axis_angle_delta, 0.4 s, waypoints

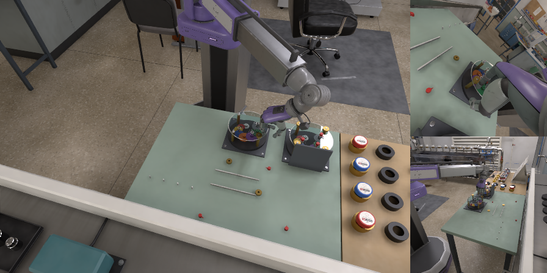R 473 551 91, 0 0 -100, 27 -96 0, 11, tips 15 25 121, 16 65 122, 6 36 87, -9 31 78, -19 32 70. Base. Camera 1114 718 852, -52 -37 -77, -54 84 -4

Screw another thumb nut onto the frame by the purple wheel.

position: 0.1 0.0 0.0; rotation: 0.64 -0.31 0.70 0.4; gripper: 1.3; thumb: 0.0 0.0 0.0; index: 0.0 0.6 0.2; middle: 0.0 0.0 -0.1; ring: 0.0 0.0 -0.1; little: 0.0 0.0 0.0
base: 0.0 0.0 0.0
